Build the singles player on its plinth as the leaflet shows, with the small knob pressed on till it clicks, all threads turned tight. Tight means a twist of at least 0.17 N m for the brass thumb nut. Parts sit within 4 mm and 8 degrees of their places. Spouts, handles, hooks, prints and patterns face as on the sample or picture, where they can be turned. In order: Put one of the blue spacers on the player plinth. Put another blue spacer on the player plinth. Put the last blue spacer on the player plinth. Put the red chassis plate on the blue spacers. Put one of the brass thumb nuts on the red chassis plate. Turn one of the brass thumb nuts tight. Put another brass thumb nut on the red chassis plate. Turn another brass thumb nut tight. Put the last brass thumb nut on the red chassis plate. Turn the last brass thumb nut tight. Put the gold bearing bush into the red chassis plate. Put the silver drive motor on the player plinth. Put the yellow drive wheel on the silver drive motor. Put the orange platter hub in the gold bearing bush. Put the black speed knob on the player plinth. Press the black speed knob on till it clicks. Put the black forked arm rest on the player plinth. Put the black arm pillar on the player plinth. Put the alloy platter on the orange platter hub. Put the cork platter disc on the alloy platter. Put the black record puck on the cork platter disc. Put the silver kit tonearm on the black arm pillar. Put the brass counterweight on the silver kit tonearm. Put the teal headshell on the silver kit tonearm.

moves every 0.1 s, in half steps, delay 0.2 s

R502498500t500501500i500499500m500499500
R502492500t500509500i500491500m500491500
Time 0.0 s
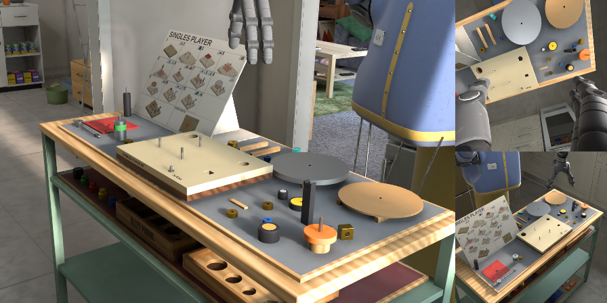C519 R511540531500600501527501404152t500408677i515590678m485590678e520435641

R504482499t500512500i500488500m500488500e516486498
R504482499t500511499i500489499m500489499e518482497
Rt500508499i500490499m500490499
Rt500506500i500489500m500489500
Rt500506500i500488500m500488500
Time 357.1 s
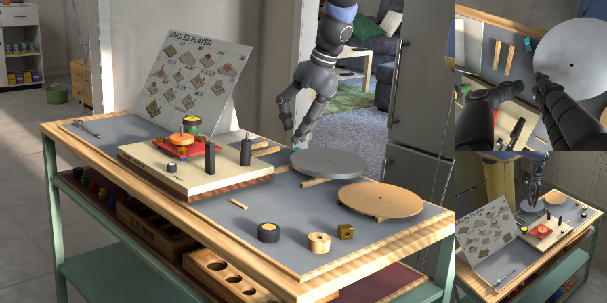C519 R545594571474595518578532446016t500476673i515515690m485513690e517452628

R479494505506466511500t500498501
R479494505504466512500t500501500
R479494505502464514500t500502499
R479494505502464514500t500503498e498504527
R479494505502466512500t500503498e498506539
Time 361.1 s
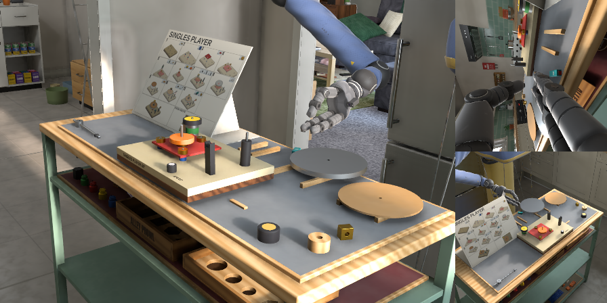C519 R561598600436526428517597520017t500474674i515514690m485513690e551519723

R531502501t500501499e528520522
R536502496498498502500t500502499e529526516
R539502492498498502500t500502498e529528516
R539504492498498502500t500502499e528530512
R540504494e528530510
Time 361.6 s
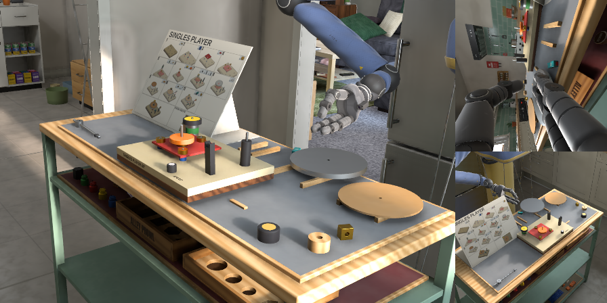C519 R569598600436522427514598517018t500474674i515514690m485513690e558527728

R542504494496500503500e528532514
R551512488e538548510
R562522482t500499500e543562505
R564532480500498500500t500498501e549564503
R548548484e550552508
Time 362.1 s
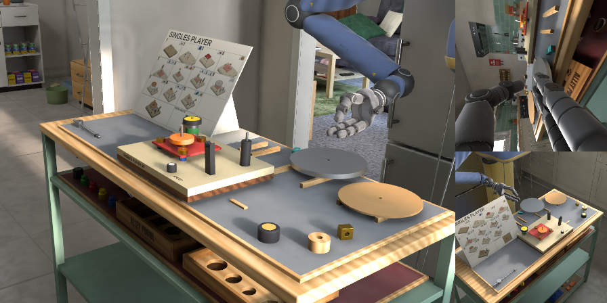C519 R580601598436519426512598515016t500476674i515514690m485513690e567539730

R531560491e548540511
R514548498e534520511
R504528499e518504509
R502512500
R502502500500500500500t500501500
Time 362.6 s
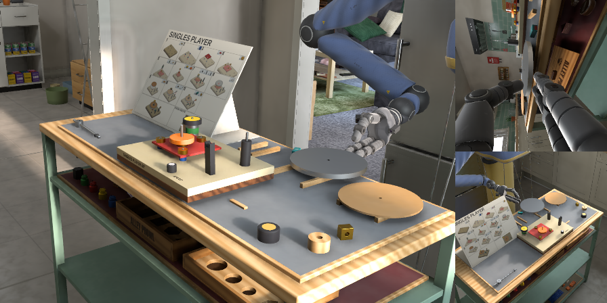C519 R590613595436519426512598515018t500474674i515514690m485513690e580554731

Rt500501499
Rt500501499
Rt500501499
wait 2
R494496487e503494506
R484496476t500499501e509496509
